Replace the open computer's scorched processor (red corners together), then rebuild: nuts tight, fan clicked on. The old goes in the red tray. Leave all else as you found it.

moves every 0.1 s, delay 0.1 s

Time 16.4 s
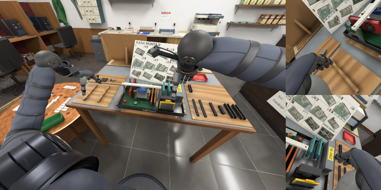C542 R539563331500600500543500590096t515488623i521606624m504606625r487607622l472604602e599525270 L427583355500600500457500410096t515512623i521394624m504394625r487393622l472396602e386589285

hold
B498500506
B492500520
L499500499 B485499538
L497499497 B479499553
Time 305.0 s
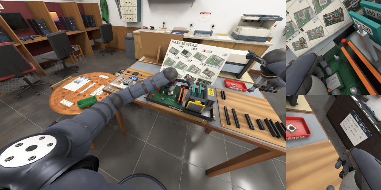C542 R654582345500600500599500515025t517519606i516575608m506544574r490540566l479539560e614540262 L549607371500600500456500410020t517478607i517431608m507456564r490458557l478459553e464586328

hold
L499502501
hold
L500502501
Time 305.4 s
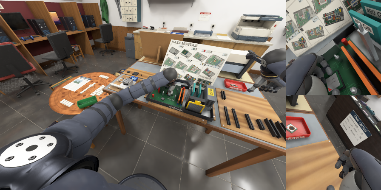C542 R654582345500600500599500515025t517519606i516575608m506544574r490540566l479539560e614540262 L549607371500600500456500410020t517478607i517430608m507456564r490458557l478459553e464586328

L500501500
hold
hold
Lt499498499i501504499
Lt500499500i500501500
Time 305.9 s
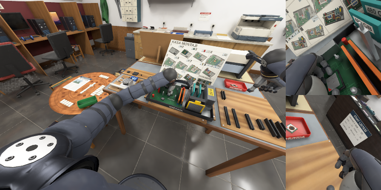C542 R654582345500600500599500515025t517519606i516575608m506544574r490540566l479539560e614540262 L549608371500600500456500410020t517478607i517430608m507456564r490458557l478459553e464586328

Lt500501500i500499500
Lt500503500i500498500
Lt500504500i500496500
Lt499504500i499495500
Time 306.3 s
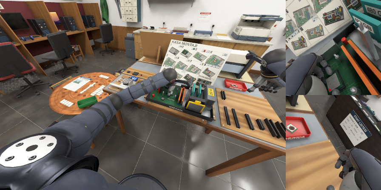C542 R654582345500600500599500515025t517519606i516575608m506544574r490540566l479539560e614540262 L549608371500600500456500410022t517479607i517429608m507456564r490458557l478459553e464586328

hold
Lt500501500i499496500
Li500498500m500501504r500500503l500501502
Lm500501507r500500504l500501504
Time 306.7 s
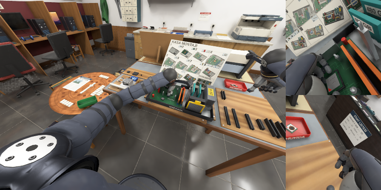C542 R654582345500600500599500515025t517519606i516575608m506544574r490540566l479539560e614540262 L548608371500600500456500410027t516482607i516424608m507456564r490458557l478459553e464586328

Li500501500m500501507r500500504
Lt500499500i500501500m500500506r500502505l500500503
L500498500
L500492500r500502503l501500502
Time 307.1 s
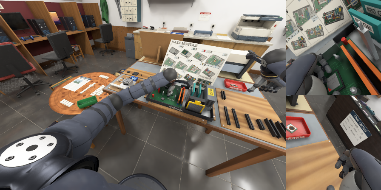C542 R654582345500600500599500515025t517519606i516575608m506544574r490540566l479539560e614540262 L549608371500600500456500410026t516482607i516425608m507457573r490459563l478460557e464586328

L500486500r500500502
L500483500m500500501
L500483500500500499500l500501501
L500490500
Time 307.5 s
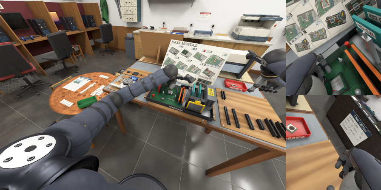C542 R654582345500600500599500515025t517519606i516575608m506544574r490540566l479539560e614540262 L549602371500600500456500410026t516481607i516425608m507457574r490460566l479460559e465584329

hold
hold
L497487501
L492474503
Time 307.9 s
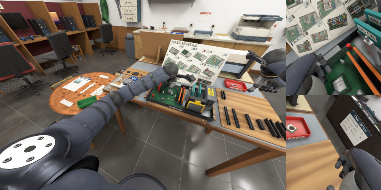C542 R654582345500600500599500515025t517519606i516575608m506544574r490540566l479539560e614540262 L548600371500600500456500410026t516481607i516425608m507457574r490459566l478461559e465583329

L481468509
L470470514
L460476519
L455484521e467491505
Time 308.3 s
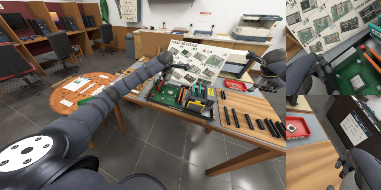C542 R654582345499600500599500515025t517519606i516575608m506544574r490540566l479539560e614540262 L539587376501600500456501410026t516481607i516425608m507457574r490459566l478461559e461578332

L453492522500499500500e465494503
L453496523
L453500523
L453503522499499501500
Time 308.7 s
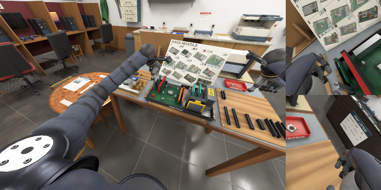C542 R654582345500600500599500515025t517519606i516575608m506544574r490540566l479539560e614540262 L519584385501600500456501410026t516481607i516425608m507457574r490459566l478461559e446575333

L453506522
L453507523
L453509522
L453509522
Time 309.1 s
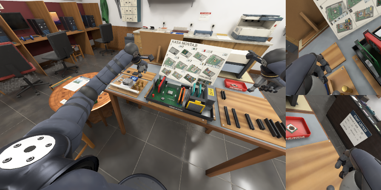C542 R654582345499600500599500515025t517519606i516575608m506544574r490540566l479539560e614540262 L498587395500600499457499410026t516481607i516425608m507457574r490459566l478461559e433576331

L453510522501499500500
L454512522
L455514521
L455514522500499500500e482496493
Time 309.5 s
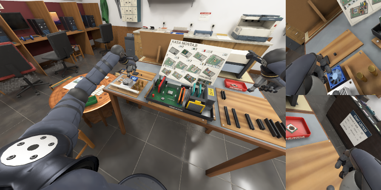C542 R654582345500600500599500515025t517519606i516575608m506544574r490540566l479539560e614540262 L478591404500600500458500409026t516481607i516425608m507457574r490459566l478461559e422576327

L455515521
L457516520
L466517516
L475514512
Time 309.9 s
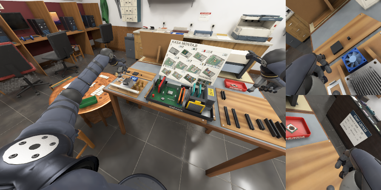C542 R654582345500600500599500515025t517519606i516575608m506544574r490540566l479539560e614540262 L460599413500600500459500409026t516481607i516425608m507457574r490459566l478461559e416575324

L487508506
hold
hold
hold
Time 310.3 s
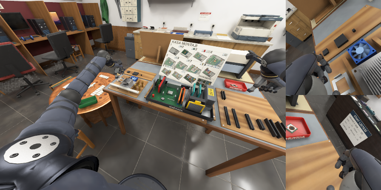C542 R654582345500600500599500515025t517519606i516575608m506544574r490540566l479539560e614540262 L455601415500600500459500409026t516481607i516425608m507457574r490459566l478461559e415576323

hold
Lt500502504i500497506m499500504
Lt502509512i501487514m499496521
Lt502520516i502476516m498475542
L500500500t498525512i504475509m500451544
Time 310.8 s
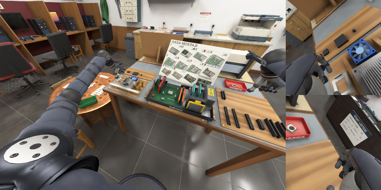C542 R654582345500600500599500515025t517519606i516575608m506544574r490540566l479539560e614540262 L455601415500600500459500409030t517484612i516420615m506457581r490459566l478461559e415576323

Lt499522505i505487504m499442529
Lt499512500i506495500m502462509
Lt499505499i504498500m501480501
hold
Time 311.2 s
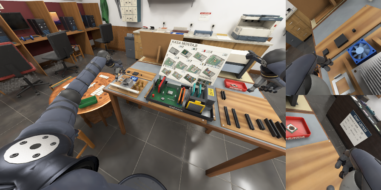C542 R654582345500600500599500515025t517519606i516575608m506544574r490540566l479539560e614540262 L455602415500600500459500409096t517511623i522396625m505400626r490459566l478461559e415576323

hold
hold
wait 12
L500506499t500488501i500510501m500507499
L501511499t500483501i500515501m500512499
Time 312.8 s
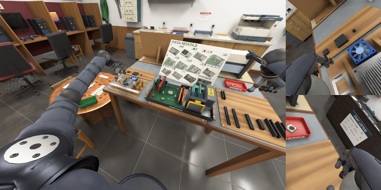C542 R654582345500600500599500515025t517519606i516575608m506544574r490540566l479539560e614540262 L455602415500600500459500409096t515512623i524394624m506394626r490459566l478461559e415576323

L501513500t500484501i500514501m501512500
L500512500t500489500i500511500m501513500
L500508500t500494500i500504500m500511500
Li500504500m500505500
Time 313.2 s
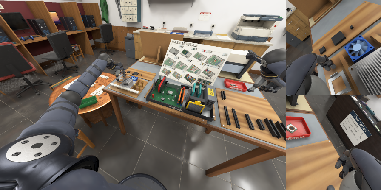C542 R654582345500600500599500515025t517519606i516575608m506544574r490540566l479539560e614540262 L455607415500600500459500409070t515494624i524411626m507407625r490459566l478461559e415578323

Lt500498500i500499500l501500500
Lt500494500i500503500m500501500r500500499l501500499
Lt500496500i500503500m500504500r500500501l501500500
Lt500495500i500504500m500505500
